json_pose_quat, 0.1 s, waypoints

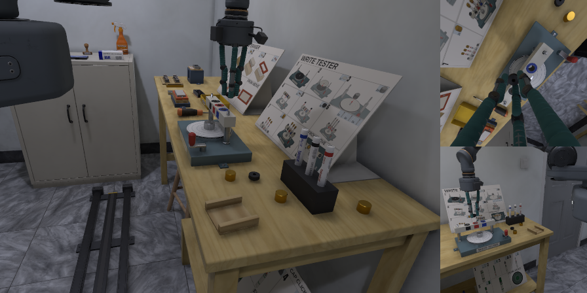R 657 10 158, 0 0 -100, -80 -60 1, 26. Base. Camera -30 -422 348, 76 50 -42, 58 -82 6
{"arm": {"position": [0.657, 0.010, 0.158], "rotation": [0.003, 0.896, -0.445, -0.001], "gripper": 0.026}, "base": [0.000, 0.000, 0.000]}

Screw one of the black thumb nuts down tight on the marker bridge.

{"arm": {"position": [0.666, 0.038, 0.163], "rotation": [0.002, 0.915, -0.403, -0.001], "gripper": 0.000}, "base": [0.000, 0.000, -0.001]}
